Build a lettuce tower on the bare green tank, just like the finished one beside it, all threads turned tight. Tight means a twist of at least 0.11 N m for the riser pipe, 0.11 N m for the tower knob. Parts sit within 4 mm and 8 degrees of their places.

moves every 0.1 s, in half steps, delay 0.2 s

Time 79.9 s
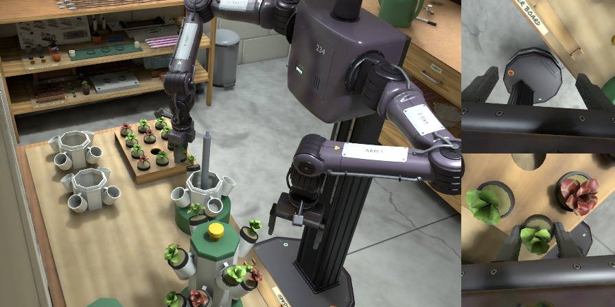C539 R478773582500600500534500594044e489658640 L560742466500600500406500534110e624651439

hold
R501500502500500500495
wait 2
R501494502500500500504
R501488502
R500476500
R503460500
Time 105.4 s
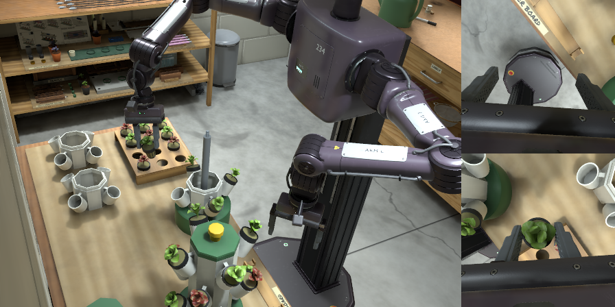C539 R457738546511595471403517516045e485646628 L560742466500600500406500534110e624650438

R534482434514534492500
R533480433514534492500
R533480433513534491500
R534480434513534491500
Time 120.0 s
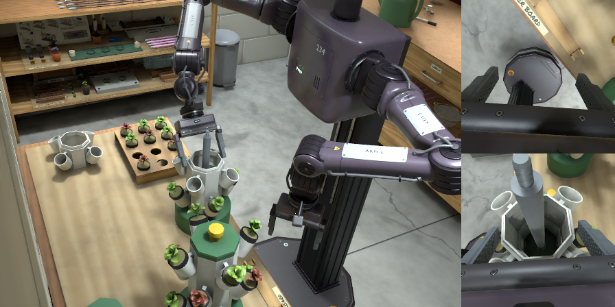C539 R498724525530571437410500457110e489639639 L560742466500600500406500534110e624650438

R426510565511500505480
R423536561512500504500
R427550559512500506491e497518495
R431560558512500506500e493522493
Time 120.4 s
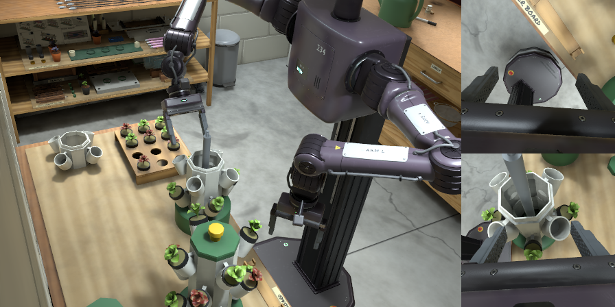C539 R484721539528576441410500457088e492638646 L560742466500600500406500534110e624650438

R434564556512500506490e490518485
R434564556512500506500e489528481
R434564556512502506491
R433564554512502506500
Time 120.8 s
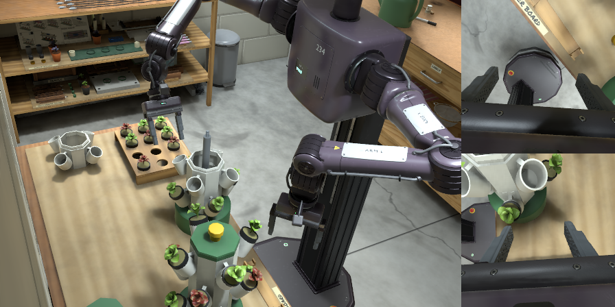C539 R468735551525582448410500457069e490643644 L560742466500600500406500534110e624650439

R436560552512500506494
R446552545511500505500
R458540537508500504500
R478522521
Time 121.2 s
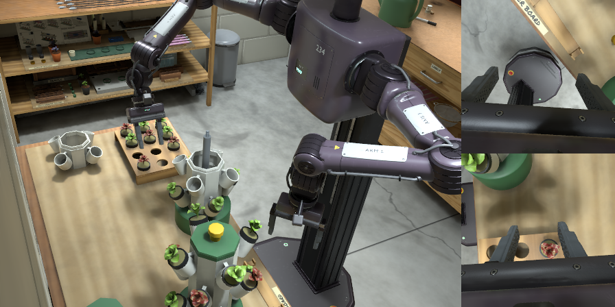C539 R453749563521587455410500457054e488647638 L560742466500600500406500534110e624650439

hold
R501498502
hold
R501502502
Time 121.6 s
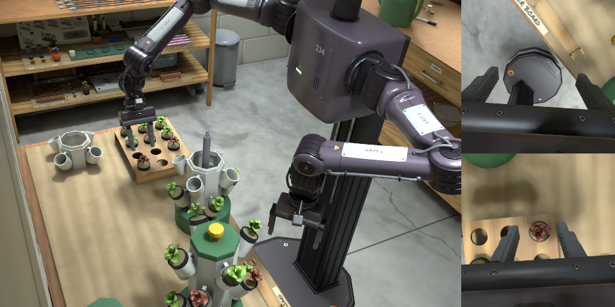C539 R449753566520588457410500457054e487648637 L560742466500600500406500534110e624650439

R503522500
R503542500
R503552500
R503554500
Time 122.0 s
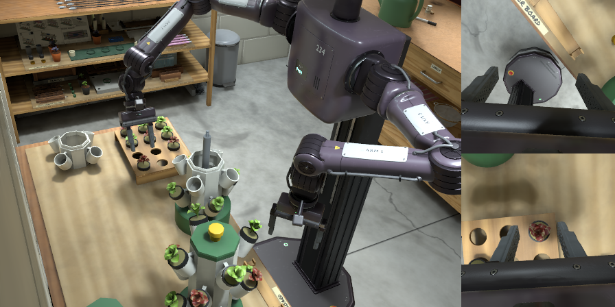C539 R449756566520588457410500457054e486651635 L560742466500600500406500534110e624650439

R503546500
R503534500
R501526502
R503522500
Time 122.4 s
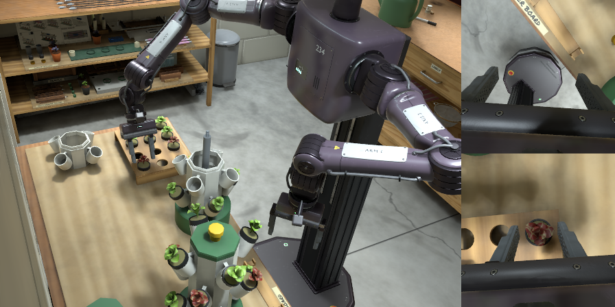C539 R449768566520588457410500457054e486657631 L560742466500600500406500534110e624650439

R502512503
hold
R501498502
R503498500500500500495
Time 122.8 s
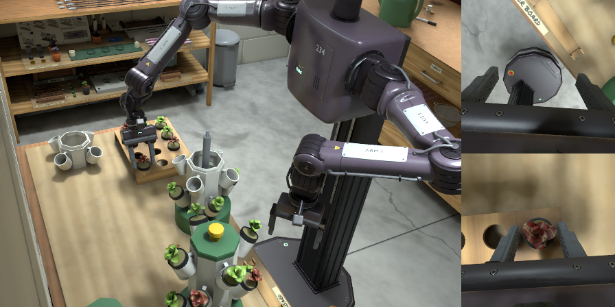C539 R449772566520588457410500457054e486660630 L560742466500600500406500534110e624650439

hold
R501498502
hold
R501498502500500500495
hold
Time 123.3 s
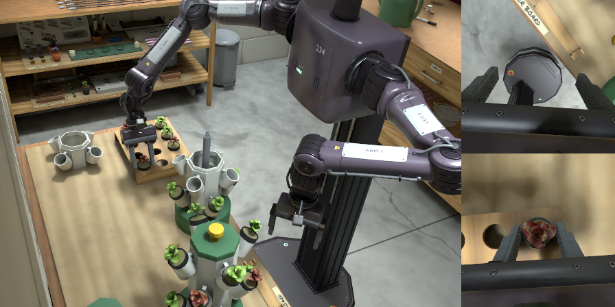C539 R449772566520588457410500457049e486660630 L560742466500600500406500534110e624650439

R503498500500502500495
hold
R501500502500500500495
hold
